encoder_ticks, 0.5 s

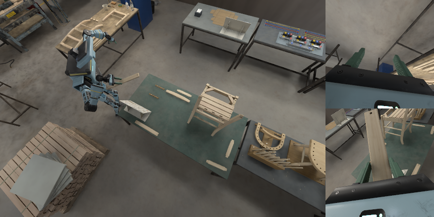R joints 110 78 -65 132 69 -80 -127, 438 -345 1311, 85 1 -53, 0 -100 0, 51. L joints 18 101 -51 72 101 -36 38, 267 819 945, 19 34 -92, -86 51 0, 82. Torso joints 512. Base. Camera 766 -1254 2402, 4 41 -91, 98 -21 -5
3297,2938,1304,3547,2833,1142,608,51,2251,3201,1464,2865,3196,1636,2484,82,512,0,0,2048

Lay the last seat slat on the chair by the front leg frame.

3298,2940,1305,3549,2834,1143,609,41,2251,3202,1463,2867,3197,1637,2485,82,512,-16,-25,1944
